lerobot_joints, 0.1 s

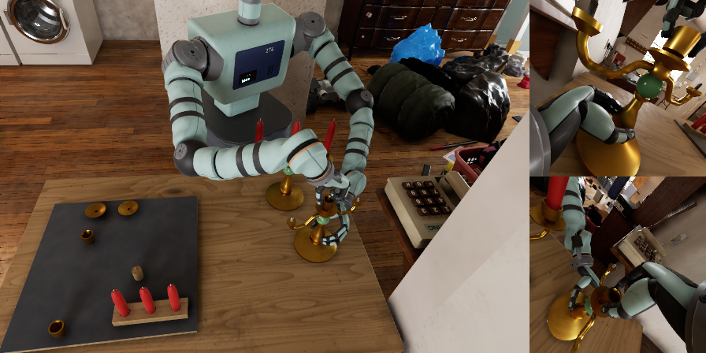R joints 65 39 -24 80 108 -103 9, 583 -142 187, -1 0 -100, 47 88 0, 18, tips 13 18 105, 12 58 105, 5 38 58. L joints 69 18 -79 57 31 12 113, 585 -138 51, -14 -95 -26, -99 15 1, 32, tips 13 -15 105, 18 -59 105, 4 -60 105. Torso joints 257. Base. Camera 884 -623 790, -53 47 -71, 61 79 7
{"right_j1.pos": 65.0, "right_j2.pos": 38.9, "right_j3.pos": -24.5, "right_j4.pos": 80.4, "right_j5.pos": 108.1, "right_j6.pos": -103.1, "right_j7.pos": 9.0, "right_grip.pos": 22, "right_thumb_x.pos": 13.1, "right_thumb_y.pos": 17.7, "right_thumb_z.pos": 104.9, "right_index_x.pos": 12.4, "right_index_y.pos": 58.2, "right_index_z.pos": 105.2, "right_middle_x.pos": 5.4, "right_middle_y.pos": 37.6, "right_middle_z.pos": 58.3, "left_j1.pos": 69.0, "left_j2.pos": 18.3, "left_j3.pos": -79.0, "left_j4.pos": 56.5, "left_j5.pos": 31.2, "left_j6.pos": 12.3, "left_j7.pos": 113.4, "left_grip.pos": 39, "left_thumb_x.pos": 13.2, "left_thumb_y.pos": -14.9, "left_thumb_z.pos": 104.7, "left_index_x.pos": 17.8, "left_index_y.pos": -58.9, "left_index_z.pos": 105.1, "left_middle_x.pos": 3.6, "left_middle_y.pos": -59.7, "left_middle_z.pos": 105.3, "t1.pos": 257.3, "forward.pos": 0.0, "left.pos": 0.0, "turn_left.pos": 0.0}

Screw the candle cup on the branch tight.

{"right_j1.pos": 65.0, "right_j2.pos": 38.9, "right_j3.pos": -24.5, "right_j4.pos": 80.3, "right_j5.pos": 108.0, "right_j6.pos": -103.1, "right_j7.pos": 9.1, "right_grip.pos": 26, "right_thumb_x.pos": 6.1, "right_thumb_y.pos": 16.2, "right_thumb_z.pos": 104.9, "right_index_x.pos": 18.4, "right_index_y.pos": 59.7, "right_index_z.pos": 105.3, "right_middle_x.pos": 5.3, "right_middle_y.pos": 37.6, "right_middle_z.pos": 57.5, "left_j1.pos": 69.0, "left_j2.pos": 18.2, "left_j3.pos": -79.0, "left_j4.pos": 56.5, "left_j5.pos": 31.2, "left_j6.pos": 12.3, "left_j7.pos": 113.5, "left_grip.pos": 21, "left_thumb_x.pos": 15.4, "left_thumb_y.pos": -36.0, "left_thumb_z.pos": 99.7, "left_index_x.pos": 17.1, "left_index_y.pos": -46.5, "left_index_z.pos": 102.2, "left_middle_x.pos": 4.2, "left_middle_y.pos": -51.8, "left_middle_z.pos": 102.6, "t1.pos": 257.3, "forward.pos": 0.0, "left.pos": 0.0, "turn_left.pos": 0.0}
